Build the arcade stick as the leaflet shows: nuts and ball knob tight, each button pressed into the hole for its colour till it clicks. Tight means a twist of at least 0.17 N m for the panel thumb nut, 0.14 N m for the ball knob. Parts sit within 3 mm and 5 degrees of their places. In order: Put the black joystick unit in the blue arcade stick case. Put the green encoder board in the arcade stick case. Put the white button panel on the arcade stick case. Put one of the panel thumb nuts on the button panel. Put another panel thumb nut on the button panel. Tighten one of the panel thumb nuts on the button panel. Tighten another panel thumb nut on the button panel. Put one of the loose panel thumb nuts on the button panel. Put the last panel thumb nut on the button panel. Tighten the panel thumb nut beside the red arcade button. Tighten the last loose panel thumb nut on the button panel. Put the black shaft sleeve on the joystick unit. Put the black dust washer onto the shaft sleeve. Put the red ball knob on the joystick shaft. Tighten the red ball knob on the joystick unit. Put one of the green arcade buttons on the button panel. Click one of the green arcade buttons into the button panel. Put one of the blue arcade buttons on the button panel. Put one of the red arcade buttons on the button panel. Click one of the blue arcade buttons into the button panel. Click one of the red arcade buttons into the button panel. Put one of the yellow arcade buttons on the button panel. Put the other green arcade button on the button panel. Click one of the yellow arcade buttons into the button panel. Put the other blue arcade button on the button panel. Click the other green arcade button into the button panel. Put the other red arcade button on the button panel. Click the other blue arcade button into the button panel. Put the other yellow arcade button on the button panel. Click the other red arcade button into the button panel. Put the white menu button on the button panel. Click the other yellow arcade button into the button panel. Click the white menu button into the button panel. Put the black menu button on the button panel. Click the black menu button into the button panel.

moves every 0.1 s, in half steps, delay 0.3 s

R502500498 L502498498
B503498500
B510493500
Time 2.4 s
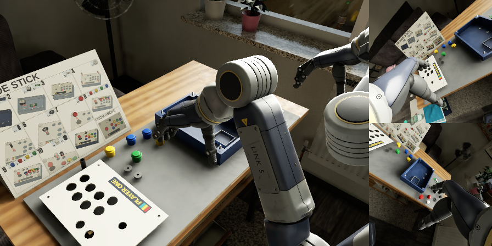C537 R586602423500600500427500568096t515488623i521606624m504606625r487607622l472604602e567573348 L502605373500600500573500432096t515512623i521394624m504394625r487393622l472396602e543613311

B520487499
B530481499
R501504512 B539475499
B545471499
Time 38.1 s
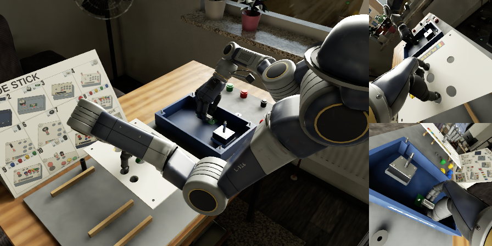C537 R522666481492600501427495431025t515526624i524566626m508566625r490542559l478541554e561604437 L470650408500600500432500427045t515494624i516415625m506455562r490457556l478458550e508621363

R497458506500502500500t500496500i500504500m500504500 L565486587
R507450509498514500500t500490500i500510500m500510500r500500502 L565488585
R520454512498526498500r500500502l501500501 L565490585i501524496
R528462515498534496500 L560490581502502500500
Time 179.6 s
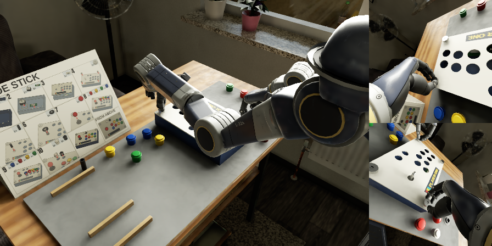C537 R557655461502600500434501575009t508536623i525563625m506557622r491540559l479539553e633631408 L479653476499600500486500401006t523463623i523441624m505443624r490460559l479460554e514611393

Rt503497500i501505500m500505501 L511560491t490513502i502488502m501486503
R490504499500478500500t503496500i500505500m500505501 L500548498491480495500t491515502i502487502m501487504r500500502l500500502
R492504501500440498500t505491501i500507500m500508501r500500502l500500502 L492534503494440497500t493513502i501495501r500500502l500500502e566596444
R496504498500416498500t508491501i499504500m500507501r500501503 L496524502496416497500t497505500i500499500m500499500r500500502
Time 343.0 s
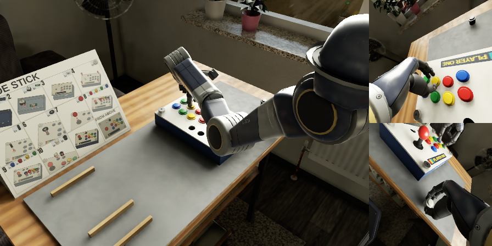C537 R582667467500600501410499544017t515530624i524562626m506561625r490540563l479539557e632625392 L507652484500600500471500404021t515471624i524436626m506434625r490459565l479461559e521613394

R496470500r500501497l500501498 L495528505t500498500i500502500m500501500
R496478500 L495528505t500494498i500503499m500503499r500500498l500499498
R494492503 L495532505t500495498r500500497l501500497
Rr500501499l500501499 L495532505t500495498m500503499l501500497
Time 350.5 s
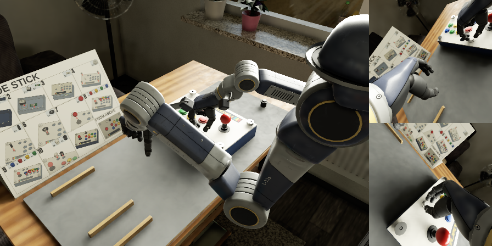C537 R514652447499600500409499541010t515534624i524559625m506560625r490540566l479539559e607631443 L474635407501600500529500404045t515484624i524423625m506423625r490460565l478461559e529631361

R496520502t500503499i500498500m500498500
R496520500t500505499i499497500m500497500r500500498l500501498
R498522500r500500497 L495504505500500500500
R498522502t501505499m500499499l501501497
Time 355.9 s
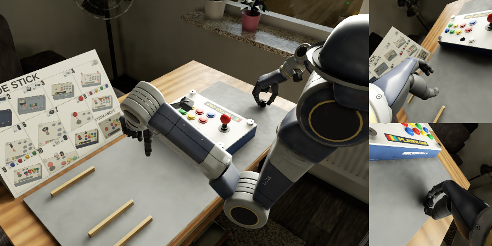C537 R579667506500600500403500525019t515529624i524563626m507562625r490540566l478539559e620633435 L474635407500600500529500404045t515484624i524423625m506423625r490460565l478461559e529631361

R497492504m500495498r500500497l500500498
R497482504r500500497l500500498
R498474502r500500497l500500498
R498470504
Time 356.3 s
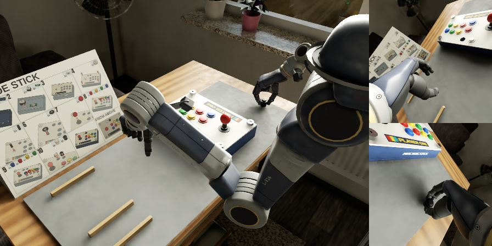C537 R579666506500600500403500525016t515531624i524562625m506561625r490540562l479540556e620633435 L474635407500600500529500404045t515484624i524423625m506423625r490460565l478461559e529631361

R497474504t501510498r500501497l500501498
R497486504
R498498502
Rr500501499l500501498
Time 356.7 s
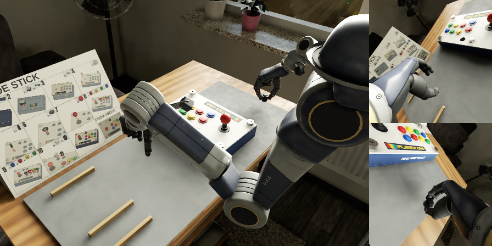C537 R579660506500600500403500525016t515531624i524562625m506561625r490540559l479540554e620633437 L474635407500600500529500404045t515484624i524423625m506423625r490460565l478461559e529631361

hold
R494502503
R479492492t500510497r499501499
R461482478
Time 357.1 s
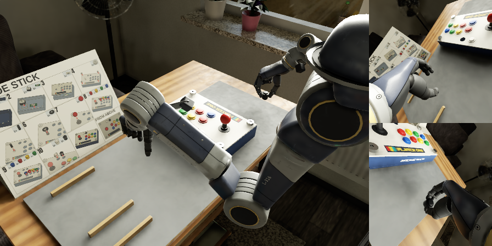C537 R579658506500600500403500525016t515531624i524562625m506561625r490541557l478541552e620633438 L474635407500600500529500404045t515484624i524423625m506423625r490460565l478461559e529631361

R441480463
R424480451
R417484448
R417486448
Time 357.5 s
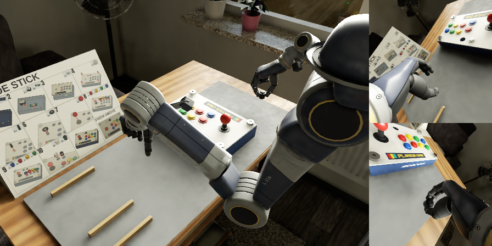C537 R575656504500600500403500525016t515531624i524562625m506561625r490542556l478542551e620633437 L474634407500600500529500404045t515484624i524423625m506423625r490460565l478461559e529631361

R417488448
R417490446
R415490446e512504482
R415492446
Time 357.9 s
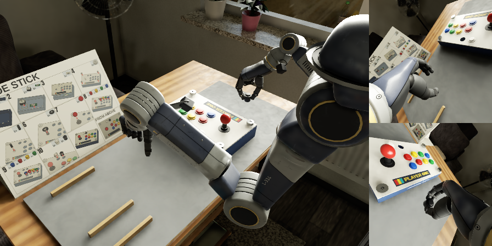C537 R556650490500600500403500525016t515531624i524562625m506561625r490542556l478542551e619633435 L473635407500600500529500404045t515484624i524423625m506423625r490460565l478461559e529631361

R417494448t501511497i499494499m500494498r500501500
R417496446
R415496446
R415496444
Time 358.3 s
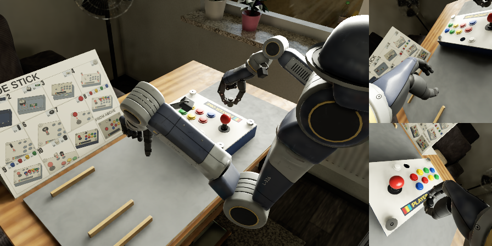C537 R539648477500600500403500526016t515531624i524562625m506561625r490542556l478542551e617633439 L474635407500600500529500404045t515484624i524423625m506423625r490460565l478461559e529631362

R415498444
R417502446
R430506454
R445512464
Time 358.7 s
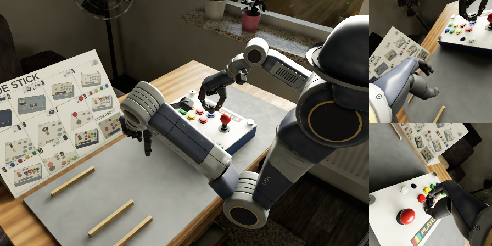C537 R521646464500600500403500526016t515531624i524562626m506561625r490543556l478542551e610631446 L473635407500600500529500404045t515484624i524423625m506423625r490460565l478461559e529631362

R465520480500498502500
R485524494
R494522501
R496516502
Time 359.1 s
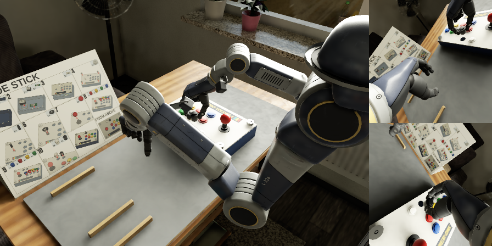C537 R508646455500600499403501526016t515531624i524562626m506561625r490543556l478542551e600627450 L473635407500600500529500404045t515484624i524423625m506423625r490460565l478461559e529631362

hold
hold
hold
hold
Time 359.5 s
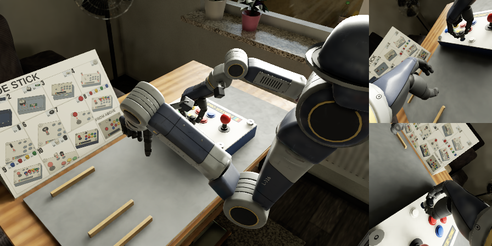C537 R507649454499600500403500525016t515531624i524562626m506561625r490543556l478542551e601628449 L473635407500600500529500404045t515484624i524423625m506423625r490460565l478461559e529631361

hold
R496510502
R495516505
R495518505
R494518503
R496518500
R496518500
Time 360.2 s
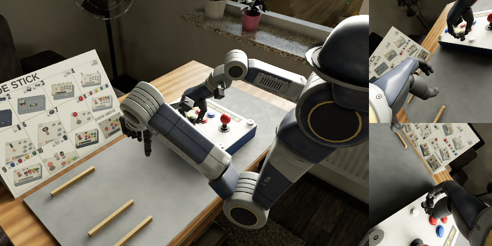C537 R507651454500600500403500525016t515531624i524562626m506561625r490543556l478542551e601628449 L473635407500600500529500404045t515484624i524423625m506423625r490460565l478461559e529631362

R496518502
R496516502
R496512502
hold
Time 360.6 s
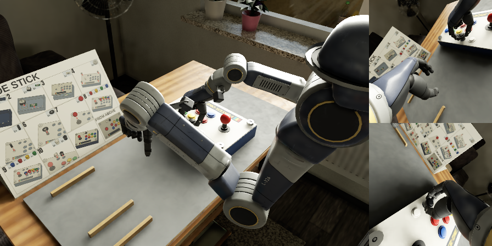C537 R507653454499600500403500525016t515531624i524562626m506561625r490543556l478542551e602628448 L473635407500600500529500404045t515484624i524423625m506423625r490460565l478461559e529631362

hold
hold
Rt500505499i500497499m500497499
Rt499500500i500499500m500499500
Rt500499500i500502500m500502500
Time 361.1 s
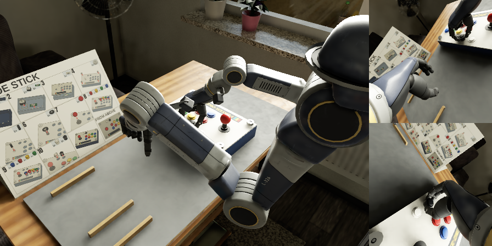C537 R507655454499600500403500525016t515531624i524562626m506561625r490543556l478542551e602629448 L473635407500600500529500404045t515484624i524423625m506423625r490460565l478461559e529631362

Rt500498500i500503500m500503500
Rt500497500i500504500m500504500
Rt500495500i500506500m500506500r500499502l500499501
R496504500t501497500i500504500r500500504l501497503
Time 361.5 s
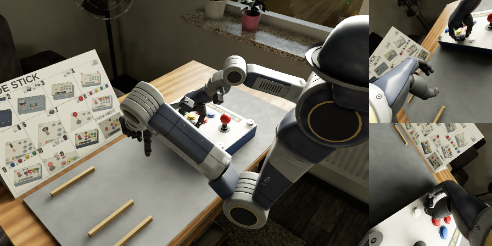C537 R507655454499600500403500525019t514529624i524564626m506563626r490543556l478542551e602629448 L473635407500600500529500404045t515484624i524423625m506423625r490460565l478461559e529631362

R496502500t501498500r500499504l501498505
R496498500r500497504
R496496502t500505500i500495500m500495500r500498506l500500506
R496496502t500509500i500490500m500491500r500499505
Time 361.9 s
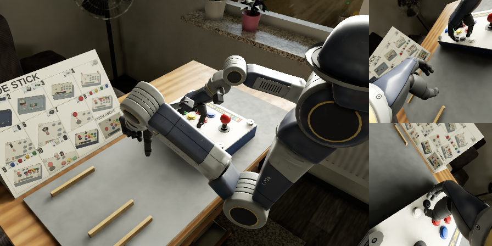C537 R507655454499600500403500525029t515525624i524569626m506569626r490542559l478539553e602629448 L473635407500600500529500404045t515484624i524423625m506423625r490460565l478461559e529631362

R496498502t500505499i500497499m500497499l500500502
R496500502t500502500i500496499m500497499l501500501
Rt500503500i500495500m500495500
R496508502t500502500i500496500m500496500
